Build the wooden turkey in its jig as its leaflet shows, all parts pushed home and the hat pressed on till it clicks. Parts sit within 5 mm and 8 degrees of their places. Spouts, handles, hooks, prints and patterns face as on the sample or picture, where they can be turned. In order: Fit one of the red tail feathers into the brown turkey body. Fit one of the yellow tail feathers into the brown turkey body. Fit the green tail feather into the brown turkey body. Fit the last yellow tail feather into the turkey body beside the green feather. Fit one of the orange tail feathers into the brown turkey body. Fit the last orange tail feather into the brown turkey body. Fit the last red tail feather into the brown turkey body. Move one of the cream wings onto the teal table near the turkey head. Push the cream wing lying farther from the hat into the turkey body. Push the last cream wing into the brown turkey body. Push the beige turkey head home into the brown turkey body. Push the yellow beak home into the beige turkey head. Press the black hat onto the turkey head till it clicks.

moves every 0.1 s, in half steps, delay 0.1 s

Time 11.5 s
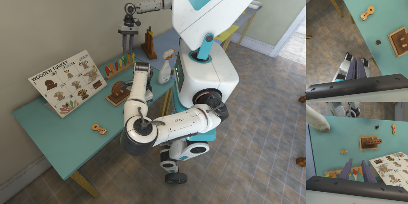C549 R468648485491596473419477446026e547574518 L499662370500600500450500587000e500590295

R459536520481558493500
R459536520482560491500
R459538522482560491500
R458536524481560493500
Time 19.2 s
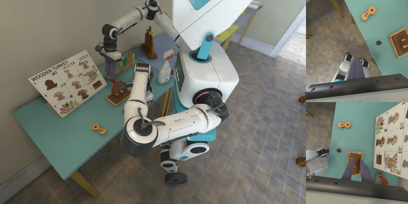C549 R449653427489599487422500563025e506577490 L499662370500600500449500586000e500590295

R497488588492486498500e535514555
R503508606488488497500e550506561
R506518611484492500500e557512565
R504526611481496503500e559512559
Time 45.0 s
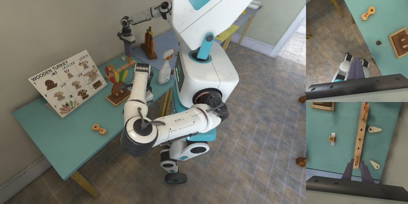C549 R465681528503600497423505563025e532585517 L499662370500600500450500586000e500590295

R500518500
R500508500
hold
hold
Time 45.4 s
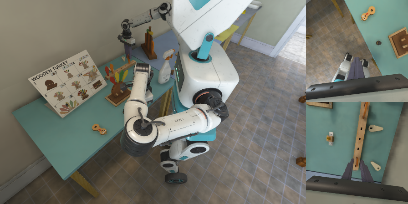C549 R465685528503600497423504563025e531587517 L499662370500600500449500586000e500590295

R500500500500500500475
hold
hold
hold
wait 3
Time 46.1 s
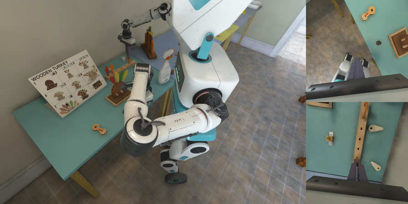C549 R465685528503600497423504563004e531587517 L499662370500600500449500586000e500590295

R500492500
R500484500
R502470492499498502500
R505458483497496505500
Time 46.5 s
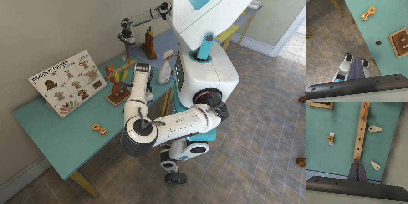C549 R465683528503600497423504563004e531586517 L499662370500600500449500586000e500590295

R513456460487494511500
R523464436479490517500
R527476422476488521500e588526536
R527486420474488520500e585564537
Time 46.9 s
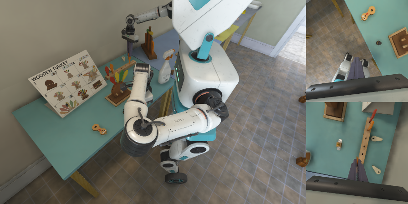C549 R469674518492599486418502558004e544585522 L499662370500600500449500586000e500590295

R526490426473488518500e582616536
R518494441478490513500e556656523
R510494453485494510500e523672500
R510494461487496509500e516632488
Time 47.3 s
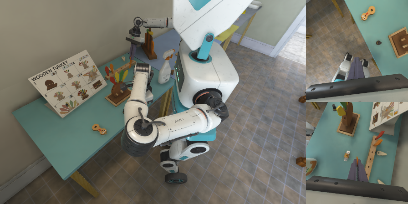C549 R473672504482594470414500551004e560609529 L499662370500600500449500586000e500590295

R515498465488496507500e518580486
R517496444480496513500e528580479
R519492420470500521500
R519490406462506527500
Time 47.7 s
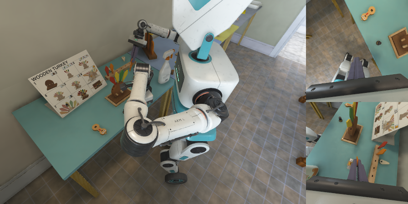C549 R476671491473586456413498549004e564633525 L499662370500600500449500586000e500590295

R514490400459510529500
R508494405458514524500
R500496413461516521500
R493500432469514515500
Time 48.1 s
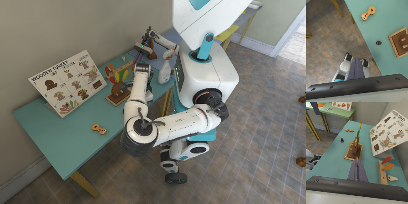C549 R479669471453562437419497558004e577657512 L499662370500600500449500586000e500590295

R490504450479510509500
R490506468488506505500
R492506483
R498504493
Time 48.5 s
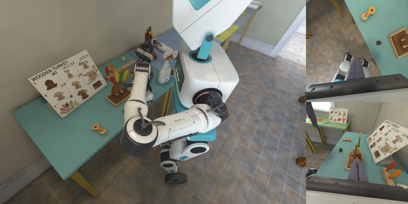C549 R477670461445550433423500564004e583666501 L499662370500600500449500586000e500590295

hold
R500502500
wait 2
R498500499
R497502497498500499500
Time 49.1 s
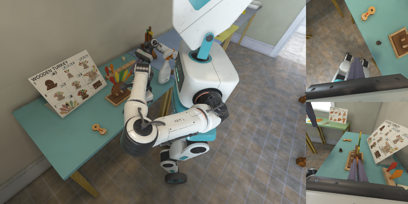C549 R477670460445550433423500564004e583666501 L499662370500600500449500586000e500590295

R495504495
R494504492498502501500
R490506489498502501500
R491508487
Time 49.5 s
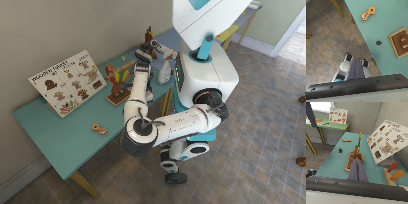C549 R476671459445549433423501564004e582667500 L499662370500600500449500586000e500590295

R489510487
R486514484
R486514484
R486512484
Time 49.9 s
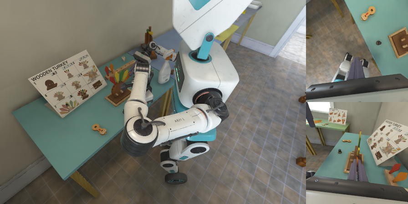C549 R473673456444548432423501564004e581668499 L499662370500600500449500586000e500590295

R489510487
R488512489
R489512487
hold
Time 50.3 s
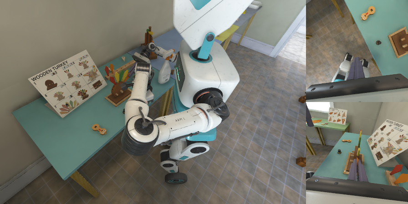C549 R472674455444548432423501564004e579669499 L500662370500600500450500586000e500590295

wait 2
R492510492
R493508494
R497504497
R498502499501502498521
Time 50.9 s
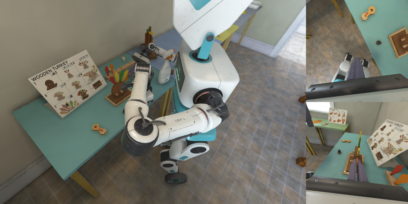C549 R472674454444548432423501564004e579669499 L500662370500600500449500586000e500590295

hold
hold
hold
R500500500
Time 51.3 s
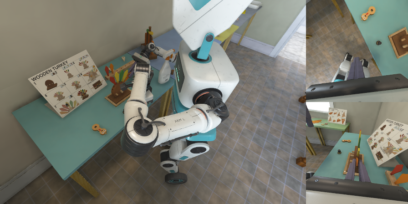C549 R472674454445548432423502564023e579669499 L499662370500600500449500586000e500590295

hold
hold
R505498505
R511496513
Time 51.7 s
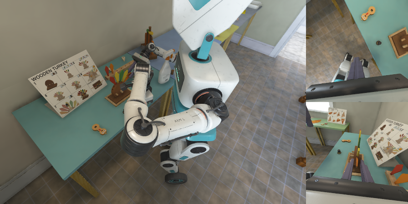C549 R472674454444548433424502564025e579669499 L499662370500600500449500586000e500590295

R523492525
R530488537
R534478544
R535466548
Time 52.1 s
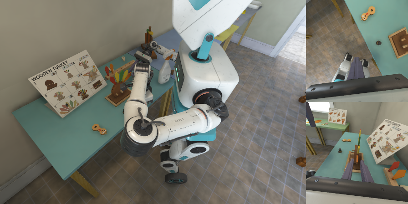C549 R476672460444548433424502564025e584667500 L499662370500600500449500586000e500590295

R533460548
R528460543
R521468530
R514480518
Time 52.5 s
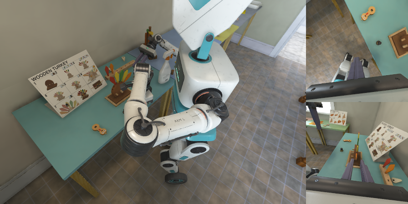C549 R483664470444548433424501565025e588664502 L499662370500600500449500586000e500590295

R506492510
hold
hold
hold
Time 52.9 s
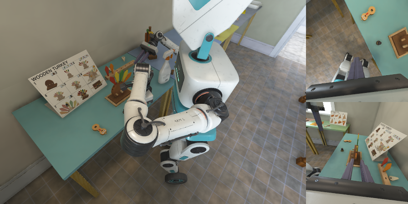C549 R485662473444548433424502564025e588663503 L499662370500600500449500586000e500590295

R500494500 L500496500
R500482500e497486497 L500482500e500480500
R500466500e499468498 L500466500e500462500
R501458498e500458500 L500458500e500456500
R500462500e500460500 L500462500e500460500
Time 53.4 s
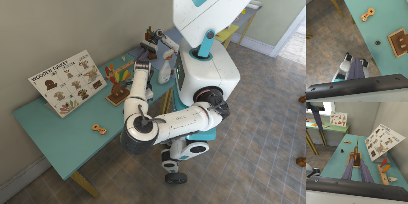C549 R485657473444548433424502564025e588659503 L499658370500600500449500586000e500586295

R500472500e501468498 L500470500e500468500
R500486500e501484498
hold
hold
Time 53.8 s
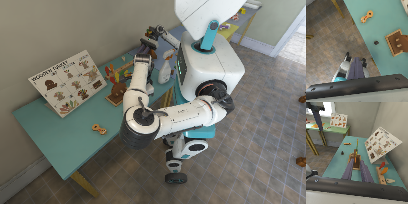C549 R485651473444549433424502564025e588653502 L499652370500600500449500586000e500579295

hold
R500500500
R498500501
R486496505
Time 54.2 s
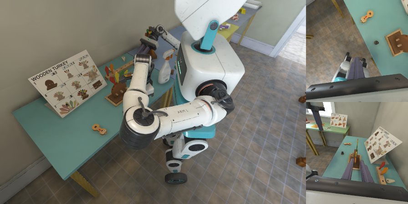C549 R485651473444548433424502564025e588653502 L499652370500600500449500586000e500579295

R472490511502500499500
R449480522506500493500
R426472530508500492500
R412470535508500492500
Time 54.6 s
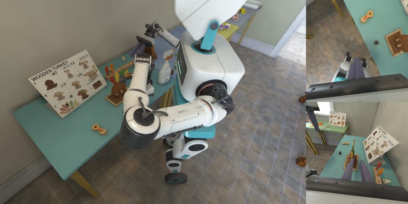C549 R477648476446552434423502564025e581649508 L499652370500600500449500586000e500579295

R410472534508500492500
R416476530510500492500
R422482523508500494500
R427486518508502494500
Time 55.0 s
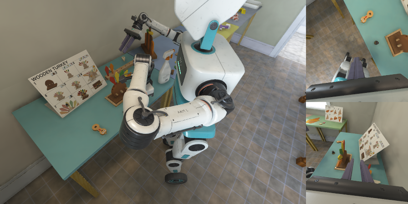C549 R458642483451560437423503563025e562632521 L499652370500600500449500586000e500579295

R431492517507502496500
R432494515505502495500e420502481
R431496511505502495500e408522465
R427496510505500495500
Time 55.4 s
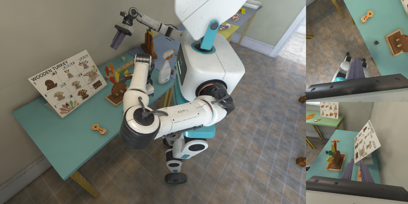C549 R445641486453565440423504564025e546624522 L499652370500600500449500586000e500579295

R431496509507500496500
R449496505505500495500
R470498503
R487500501502502501500
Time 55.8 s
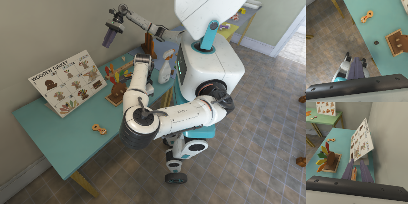C549 R430640488457569442423505564025e528623515 L499652370500600500449500586000e500579295

hold
hold
hold
hold
R500498500e508486510
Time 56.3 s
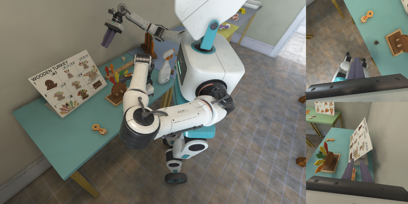C549 R429640488456569443424504564025e527623514 L499652370500600500449500586000e500579295

Re515468521
Re517460523
Re514466518
Re510468515
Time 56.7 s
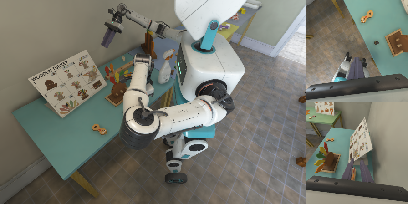C549 R429640488456570443424504564025e529617517 L499652370500600500449500586000e500579295

Re511468513
Re510470511
Re510472509
Re506470508 L500500500
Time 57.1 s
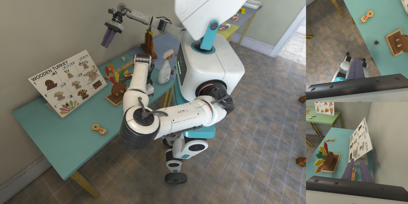C549 R429640488456569443424504564025e532611520 L499652370500600500449500586000e500579295

Re504468507
Re505472505
Re503474505
Re503478503
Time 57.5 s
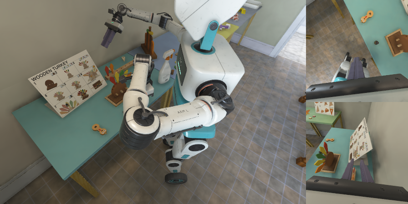C549 R429639488456569443424504565025e533604522 L499652370500600500449500586000e500579295

Re501478502 Le501498498
Re500472500
Re502476501 Le501500498
Re500470500
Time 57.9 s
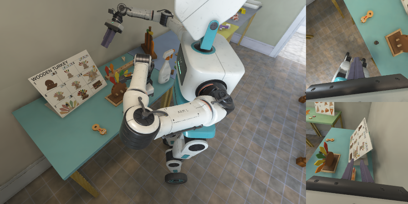C549 R429639488456569443424504564025e534600522 L499652370500600500449500586000e500579295

Re502472499
Re502476499
hold
hold
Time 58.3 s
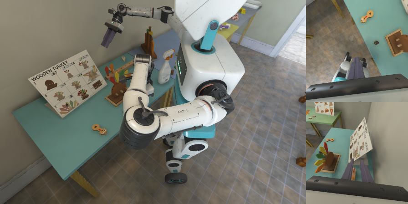C549 R429640488455569443424504565025e534594522 L499652370500600500449500586000e500579295

hold
R502516501498500501500
R504534501495500503500
R509562504492500506500
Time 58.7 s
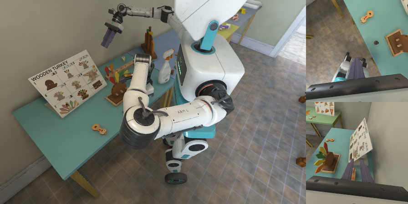C549 R429641488455569443424504564025e534594522 L499652370500600500449500586000e500579295

R511586505487500511500
R513602505484500512500
R515604506486500513500
R513598505489500512500
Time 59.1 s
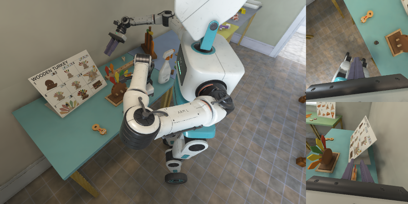C549 R431655489452562438423504564025e537601524 L499652370500600500449500586000e500579295

R507586504492500508500
R504570501
R502554501
R500536500
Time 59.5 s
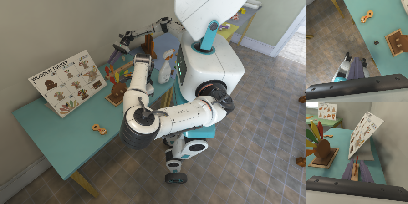C549 R433678490448553433423504563025e536610522 L499652370500600500449500586000e501579295

R500522500e489506495
R501510498e492500498
Re498496499
R500500500
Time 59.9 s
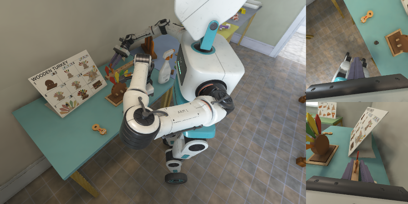C549 R434683490448553433423504563025e534612521 L499652370500600500449500586000e500579295

hold
R500500500500500500475
hold
hold
hold
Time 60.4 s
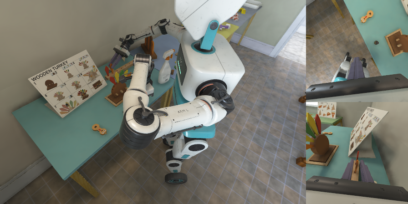C549 R434683490448553433423504563025e534612521 L499652370500600500449500586000e500579295

hold
hold
hold
R499490502
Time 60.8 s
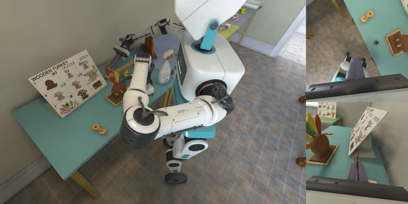C549 R434683490448553433423504563004e534612521 L499652370500600500449500586000e500579295

R500480500
R503464490501500496500
R504454476504496491500
R509454451509492482500
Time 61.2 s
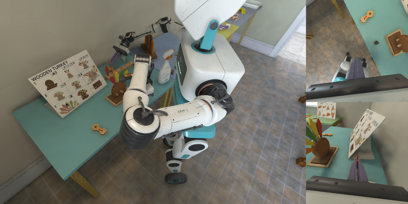C549 R434677489449555434423505563004e535609522 L499652370500600500449500586000e500579295

R508462430515490473500
R500470413520490470500
R495474401523490469500
R491478394525492469500e423450455 Le500502500
